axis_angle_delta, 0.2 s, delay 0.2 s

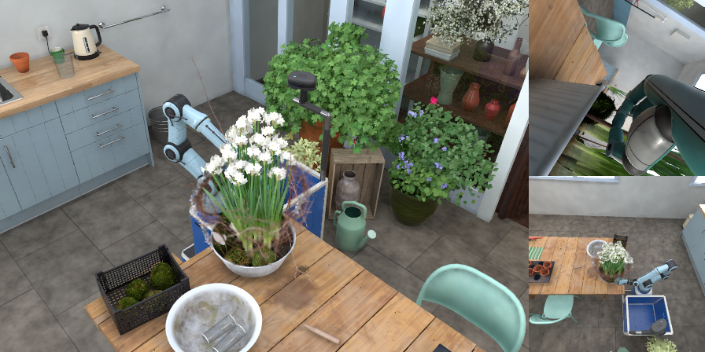R 270 434 947, 73 67 -15, -68 74 -3, 0, tips 22 46 128, 23 63 130, 8 54 74, -12 52 66, -27 50 61. Camera 1387 1599 2360, -54 -58 -61, -73 69 0

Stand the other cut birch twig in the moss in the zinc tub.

position: 0.1 0.2 -0.6; rotation: 0.88 0.38 0.29 0.7; thumb: 0.2 1.0 -0.6; index: 0.1 -0.8 -0.5; middle: 0.0 0.0 0.0; ring: 0.0 0.0 0.0; little: 0.0 0.0 0.0
